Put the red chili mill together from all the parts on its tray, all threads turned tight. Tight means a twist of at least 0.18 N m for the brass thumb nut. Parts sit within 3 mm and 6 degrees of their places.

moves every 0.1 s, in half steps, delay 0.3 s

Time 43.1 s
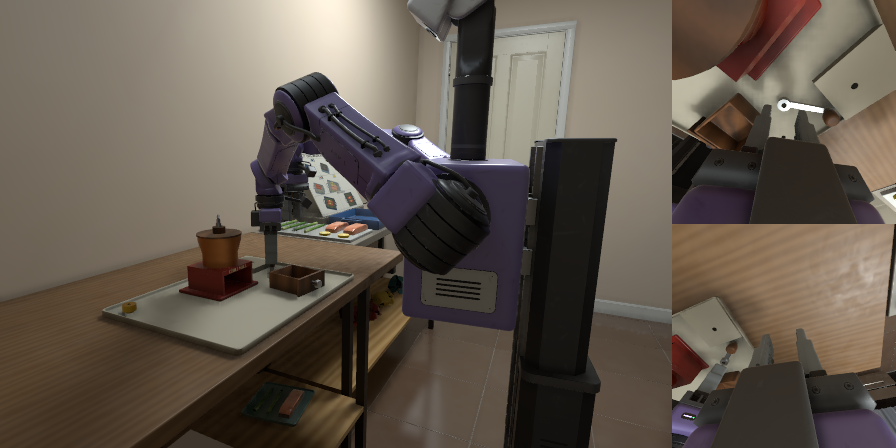C510 R472548548500600500561500580035e555492557 L464565493500600500487500599036e492480420

L500540500
L500552500e485526506
L498546501e478528500
L500530500e481520497
Le490510497
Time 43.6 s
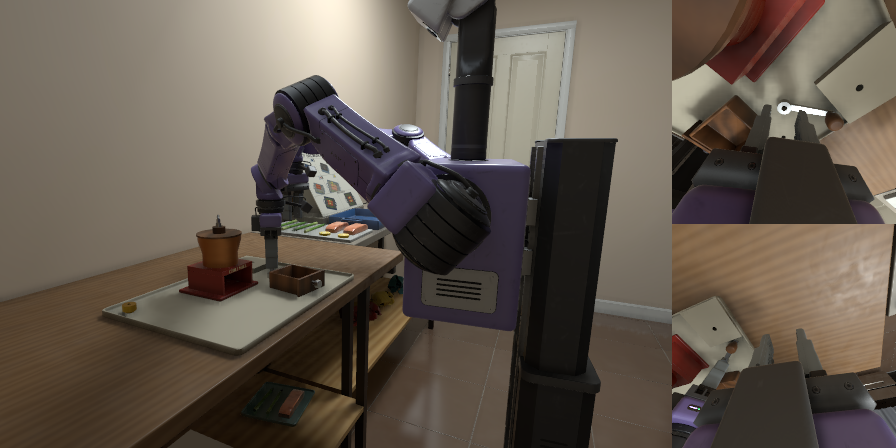C510 R472548548500600500561500580035e555492557 L464569493500600500487500599036e491481420

hold
hold
hold
L498500501500500500464
hold
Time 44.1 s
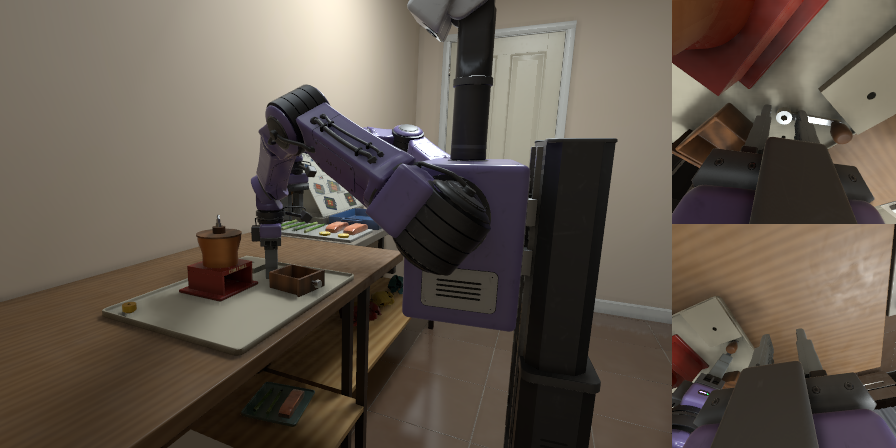C510 R472548548500600500561500580035e555492557 L464574493500600500487500599036e489485420

L500500500
hold
L500496500
L500476500
L500448500
L500410500
L501382497
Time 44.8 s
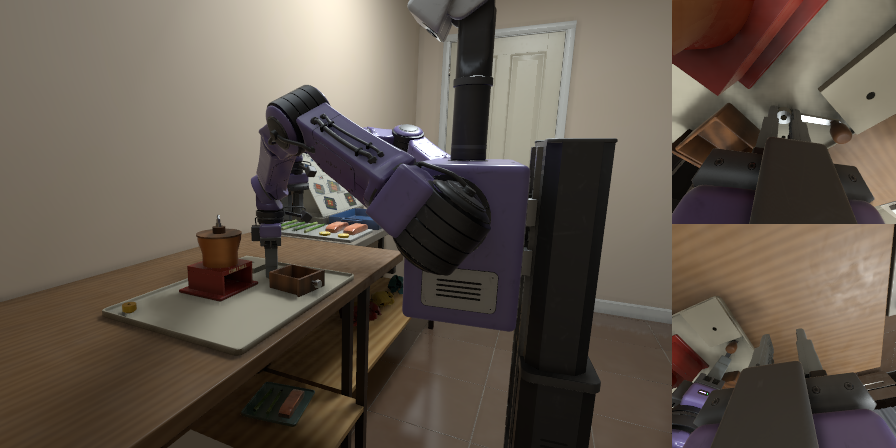C510 R472548548500600500561500580035e555492557 L464574493500600500487500599019e489485420

L496362495e517456473
L489358489500502500500e512462471
L470366474500514500500
L448380457500530500500
L424404436500546500500
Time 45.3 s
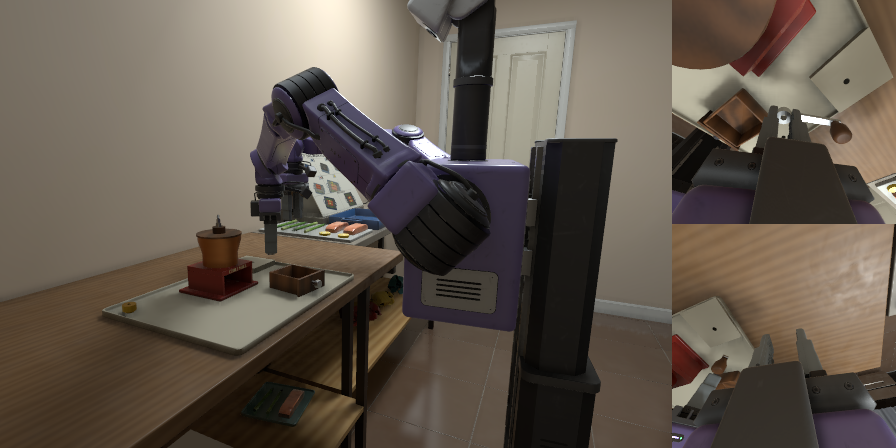C510 R472548548500600500561500580035e555492557 L464556493500600500487500599019e492478417

L407426421498558501500
L401448415498560501500
L405464420497558499500e457520453
L428486441497542499500
L454506462498526501500
